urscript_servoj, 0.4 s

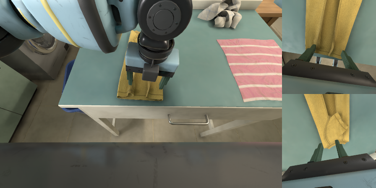R joints 135 17 -86 70 -84 88 -121, 641 -63 893, 12 16 -98, 8 98 17, 40. L joints 132 9 -85 106 96 -99 91, 418 -17 844, 4 8 -100, -11 -99 -9, 83. Torso joints 253. Base. Head 0 62. Camera 224 0 1134, 47 0 -88, 0 -100 0
servoj([2.3607, 0.3026, -1.4923, 1.2246, -1.4731, 1.5329, -2.1121]) # right
rq_move(161) # right
servoj([2.3046, 0.1554, -1.4821, 1.8507, 1.6681, -1.7298, 1.5871]) # left
rq_move(62) # left
set_torso([0.253])
set_base([0.000, 0.000, 0.0000])
set_head([-0.0020, 1.0796])

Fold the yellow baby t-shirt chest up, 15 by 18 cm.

servoj([2.2719, 0.2274, -1.4672, 1.9109, 1.6634, -1.6970, 1.5767]) # left
rq_move(16) # left
set_base([0.000, 0.000, 0.0001])
